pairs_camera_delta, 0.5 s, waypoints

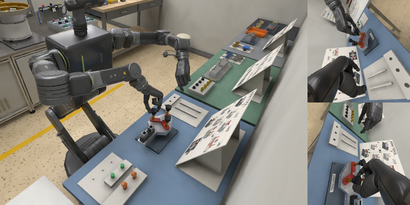R 1 36 942, 4 93 35, 92 -17 35, 13, tips 15 26 124, 15 65 125, 7 45 62, -10 43 56, -22 42 51. L 165 -88 1094, 33 82 47, 36 -57 74, 29, tips 15 -16 125, 15 -77 125, 7 -43 74, -10 -40 66, -22 -39 59. Base. Camera 1613, 7 -77 -63

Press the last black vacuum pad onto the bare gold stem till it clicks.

R: position x=+0 y=-7 z=-11 rotation rx=+0.2 ry=+2.0 rz=+0.9 grip=+3 thumb thumb_x=+0 thumb_y=-2 thumb_z=+0 index index_x=+0 index_y=+2 index_z=-1 middle middle_x=+0 middle_y=+0 middle_z=+0 ring ring_x=+0 ring_y=+0 ring_z=+0 little little_x=+0 little_y=+0 little_z=+0 | L: position x=+0 y=+0 z=+0 rotation rx=+0.1 ry=+0.0 rz=+0.0 grip=+1 thumb thumb_x=+0 thumb_y=+0 thumb_z=+0 index index_x=+0 index_y=+0 index_z=-1 middle middle_x=+0 middle_y=-1 middle_z=+0 ring ring_x=+0 ring_y=+1 ring_z=+0 little little_x=+0 little_y=+0 little_z=+0 | base forward=+0 left=+0 turn_left=+0.0
